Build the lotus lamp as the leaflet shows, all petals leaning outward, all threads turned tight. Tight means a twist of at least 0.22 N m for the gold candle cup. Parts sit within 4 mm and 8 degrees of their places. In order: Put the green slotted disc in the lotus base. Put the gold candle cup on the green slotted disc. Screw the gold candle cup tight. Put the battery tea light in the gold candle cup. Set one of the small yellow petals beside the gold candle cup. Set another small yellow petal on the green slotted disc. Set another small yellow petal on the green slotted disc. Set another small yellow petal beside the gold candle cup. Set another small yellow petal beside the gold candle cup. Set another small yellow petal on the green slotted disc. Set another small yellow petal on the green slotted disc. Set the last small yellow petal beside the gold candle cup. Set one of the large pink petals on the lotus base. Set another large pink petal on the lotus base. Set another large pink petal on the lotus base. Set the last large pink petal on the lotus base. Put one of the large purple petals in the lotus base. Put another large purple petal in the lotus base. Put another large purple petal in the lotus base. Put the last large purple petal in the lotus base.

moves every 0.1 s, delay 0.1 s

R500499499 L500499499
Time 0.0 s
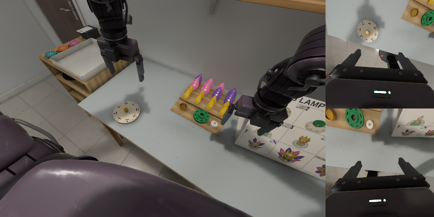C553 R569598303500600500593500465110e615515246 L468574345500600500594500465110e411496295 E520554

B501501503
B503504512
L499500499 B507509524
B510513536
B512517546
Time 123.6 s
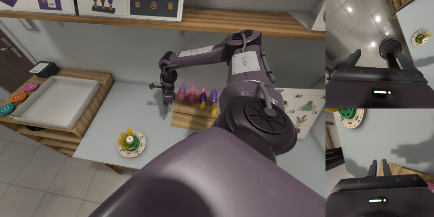C553 R508651359491592463499537593016e564550345 L385574250500600500571500570110e407496178 E455554

R552495522499509502500
R552495522499509503500
R553495522499509503500
R553495523499509503500
R553495523499507502500
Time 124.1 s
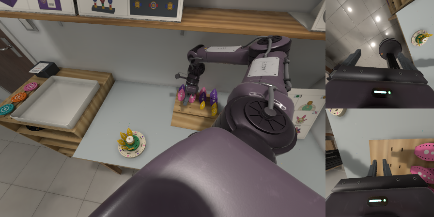C553 R538649372479591464513539591016e579550337 L385574250500600500571500570110e407496178 E455554

R552496522500505501500
R548498520500503500500
R543501518e474504516
R536504514e471506517
R528506511e471513513
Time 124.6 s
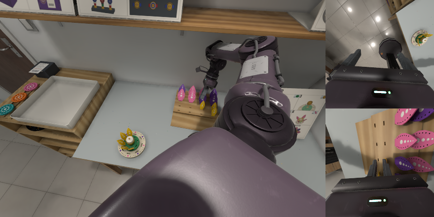C553 R565649384475590465519540590016e575552340 L385574250500600500571500570110e406496178 E455554

R517509504e481514508
R508510499
R503506497
R501501497
hold
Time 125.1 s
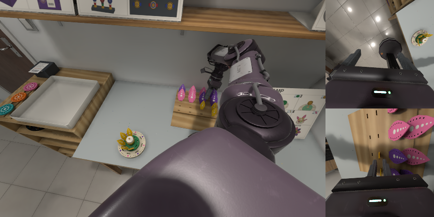C553 R572653386475590465519540590016e567556343 L385574250500600500571500570110e406496177 E455554

hold
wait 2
R499498498
R498498497
hold
hold
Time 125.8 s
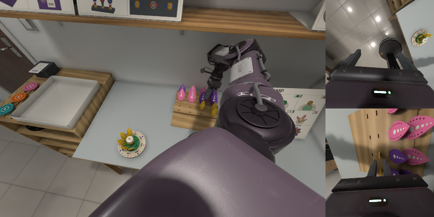C553 R571653385475590465519540590016e568556343 L385574250500600500571500570110e407496178 E455554

hold
R498509494
R495518491
R494520490
R494519490
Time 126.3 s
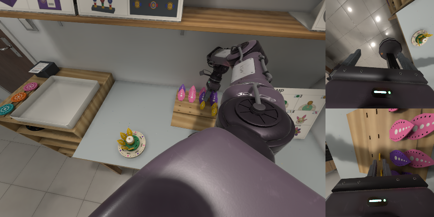C553 R570657384475590465519540590016e570557342 L385574250500600500571500570110e407496178 E455554

R496514493
R498507496
R498502497
hold
hold
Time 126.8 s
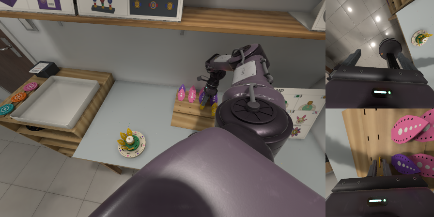C553 R568664381475590465519540590016e571558341 L385574250500600500571500570110e407496178 E455554

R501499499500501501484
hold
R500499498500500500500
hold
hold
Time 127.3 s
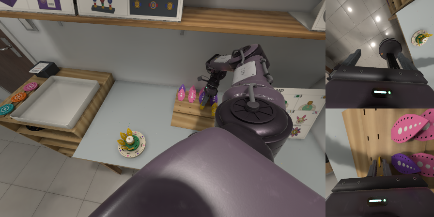C553 R568664381474590465519540589016e571559341 L385574250500600500571500570110e406496178 E455554

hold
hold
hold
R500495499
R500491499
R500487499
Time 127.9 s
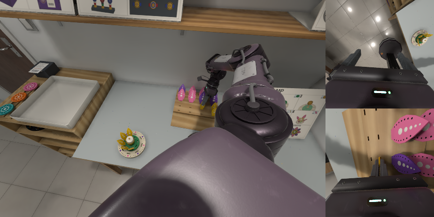C553 R568663381474590465519540589003e572558341 L385574250500600500571500570110e406496178 E455554

R498485497
R491483487
R481483477501498501500
R470485471505489504500
R461489468509480507500
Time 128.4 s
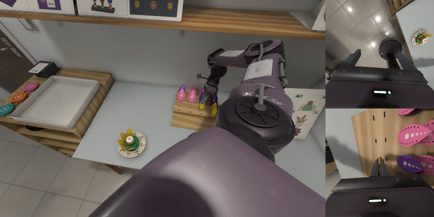C553 R564656376475590465518540590003e581552335 L385574250500600500571500570110e407496177 E455554

R460494470514469511500
R464497474517460513500
R467499478519456513500
R469500479520454512500
R470499479520454511500
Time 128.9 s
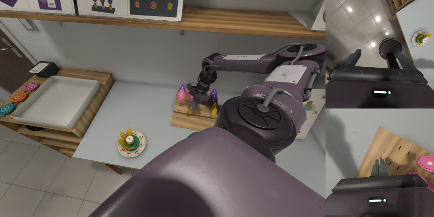C553 R544653362476594476454511588003e594549324 L385574250500600500571500570110e407496178 E455554

R471499479520454509500e505502494
R471499479520453507500
R470499480520453506500
R470499479519453504500
R470499480519453503500
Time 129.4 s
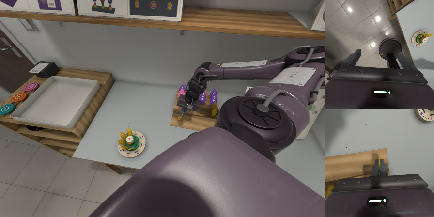C553 R527653352476597491404478515003e597549321 L385574251500600500571500570110e407496178 E455554

R471499480519453501500
R470499479520453500500
R471499480519453498500
R471499480519453496500
R470499480519453495500
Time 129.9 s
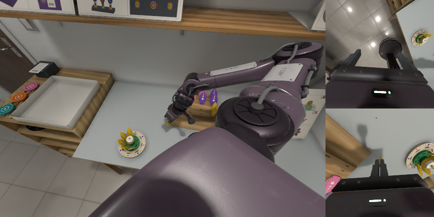C553 R510653341478597506433489426003e591550328 L385574251500600500571500570110e407496178 E455554

R470499479519453494500e467506526
R471499479518453492500e459506527
R471498481519453490500e452508528
R471500478518454488500e441509529
R469499479518455487500
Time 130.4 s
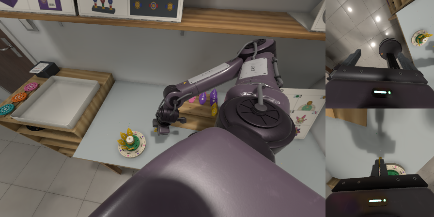C553 R493653330479595521519525405003e572554342 L385574250500600500571500570110e407496178 E455554

R466499477516460487500
R462500473513467489500
R464501473508479493500
R470503476503491497500e438503491
R479504483501498499500e454496492
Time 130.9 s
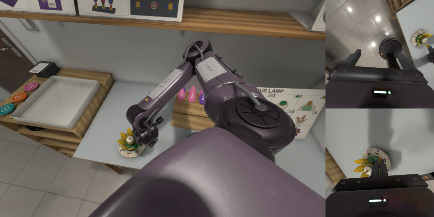C553 R474654318480593532578535448003e530560349 L385575250500600500571500570110e407496178 E455554

R487505489e471498493
R494504494
hold
hold
hold
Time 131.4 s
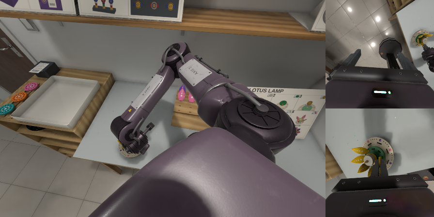C553 R467656312481592533580534450003e516559346 L385574250500600500571500570110e407496178 E455554

hold
hold
hold
R502500501
hold
hold
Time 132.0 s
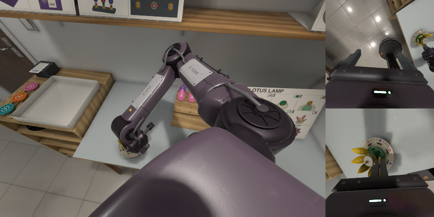C553 R467656313481592533580534450003e516559346 L385574250500600500571500570110e407496178 E455554

hold
R502502499
R502504499
R502505499
R501505500
R501503500
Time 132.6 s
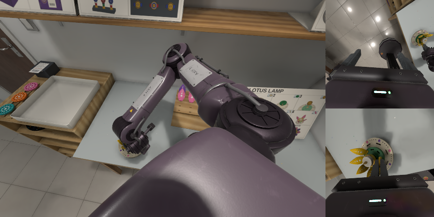C553 R468658313481592533580534450003e516560346 L385574250500600500571500570110e407496178 E455554

hold
hold
R502504499501500502500
R502507498502500503513
R502504499502500503500
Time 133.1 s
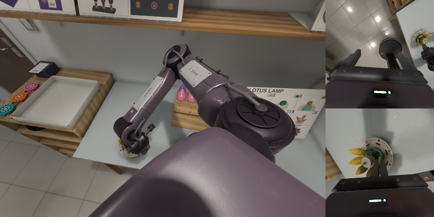C553 R468659313480592533579535450003e517561346 L385574250500600500571500570110e407496178 E455554

R502501499
hold
hold
hold
R501498499
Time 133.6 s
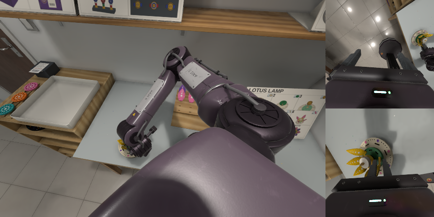C553 R468661312477591535578538451016e517562346 L385574250500600500571500570110e407496178 E455554

R502493498
R504488496
R505482493
R507479492e491486500
R515479497e500482503
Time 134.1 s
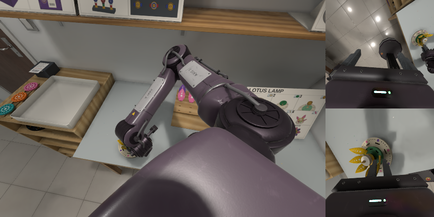C553 R469656311477591535578538451016e516561346 L385574250500600500571500570110e407496178 E455554

R524481504
R536487514
R544492523
R543496523498501500500
R537499520496503500500
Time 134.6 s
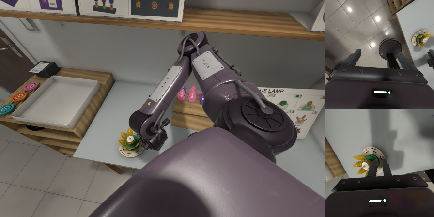C553 R485647316477591535578538451016e534553350 L385574250500600500571500570110e408496178 E455554

R534500519496504501500
R533500518494507502500
R532501518491510502500
R532501517489510502500
R538501521487514502500e553501449
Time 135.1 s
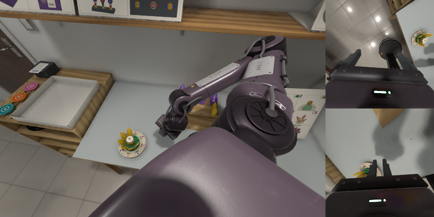C553 R503647326479594527571534438016e582551335 L385574250500600500571500570110e407496178 E455554

R547502526484518501500e542500450
R553502528481521500500e528500459
R553501528481522499500e515500474
R553502528481522497500e506502489
R552502528481521496500e499501502
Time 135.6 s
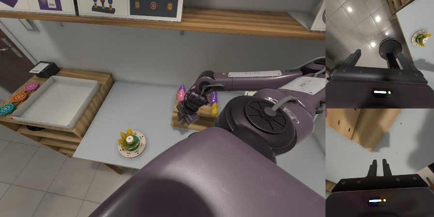C553 R529648340482598503544510411016e603551311 L385574251500600500571500570110e406496179 E455554

R552501528482521494500
R552500527483522492500e488489522
R552500527483521491500
R552501528483520491500
R549501528487516491500
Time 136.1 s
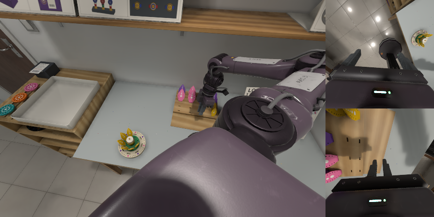C553 R558650356488596474503474403016e599549318 L385575251500600500571500570110e406496178 E455553

R545501525491511493500
R539502521495506495500
R532504518498502497500
R524505513
R516506509
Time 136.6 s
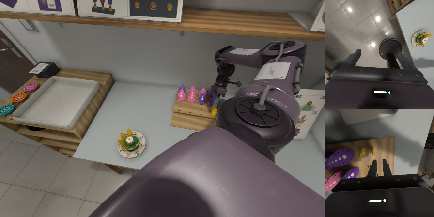C553 R581651369491591460481459411016e586551332 L385575250500600500571500570110e406496178 E455554

R509504505
hold
hold
R500499498
hold
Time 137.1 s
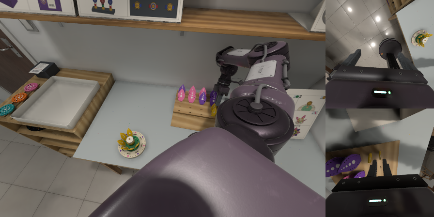C553 R586653372492592461481460410016e581553335 L385575250500600500571500570110e406496178 E455554

hold
R499499497
hold
hold
R500501497
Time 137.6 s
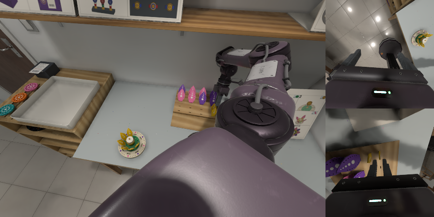C553 R586653372492592461481460410016e582553335 L385575250500600500571500570110e406496178 E455554

R499509494
R498517490
R498521489
R499520490
R498514492
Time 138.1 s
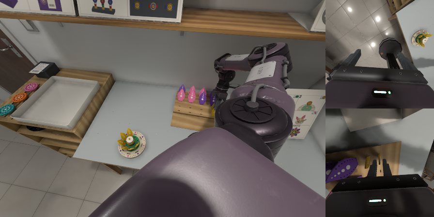C553 R585661369492591460481460410016e582554335 L385575250500600500571500570110e406496178 E455554

R499507495
R500502497
hold
hold
R500499499501500500484
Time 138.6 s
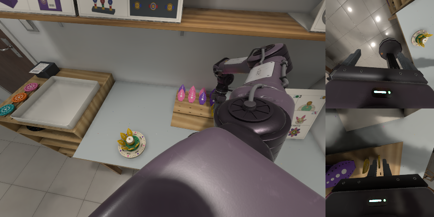C553 R585665367492592461481460410016e582555335 L385575250500600500571500570110e406496178 E455554

hold
hold
hold
hold
hold
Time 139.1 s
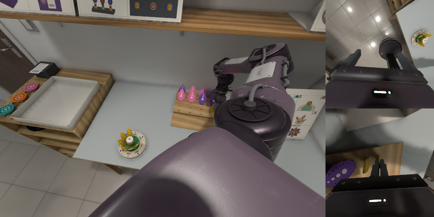C553 R585665367492592461481460410003e583555334 L385575250500600500571500570110e406496178 E455554

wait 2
R500495499
R500491499
R500488499
R499485498
R489483491
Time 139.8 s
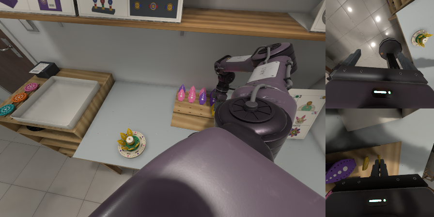C553 R585661367492592461481461410003e584554333 L385575250500600500571500570110e406496178 E455554

R476482483
R461485479500501500500
R449491478500503500500e508500491
R442495479500505500500
R440498481501507500500
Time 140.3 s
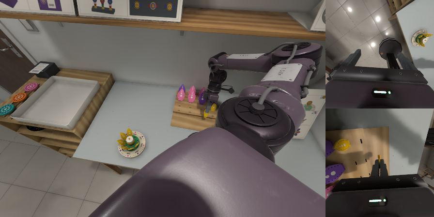C553 R565654359492592462478461410003e592549327 L385574250500600500571500570110e406496178 E455554

R439499481502508500500
R439500480501508500500
R440500481501508500500
R440500481501508500500
R439499481501508500500
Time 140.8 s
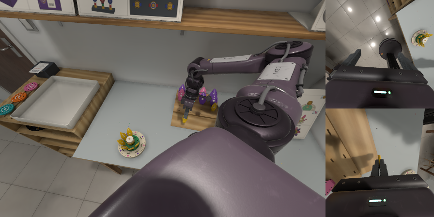C553 R531654349487593466465463414003e589550330 L385574250500600500571500570110e406496178 E455554

R439499481502508500500
R439500481502508500500e470504521
R440500481501507500500e464503522
R439499482501506500500e458505522
R441500481501505500500
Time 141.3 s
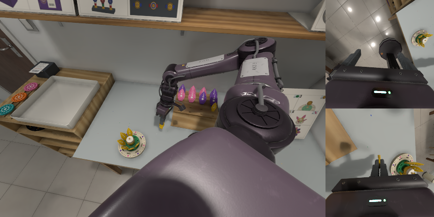C553 R497654339483594470453466419003e574553341 L385574250500600500571500570110e407496178 E455554

R444499481
R450500482
R458501484
R468502487
R477502489
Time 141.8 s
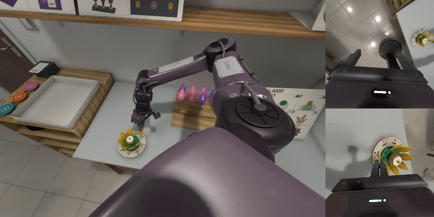C553 R469655330483594471450466420003e551557349 L385574250500600500571500570110e407496178 E455554

R486503491
R494502495
hold
hold
hold
hold
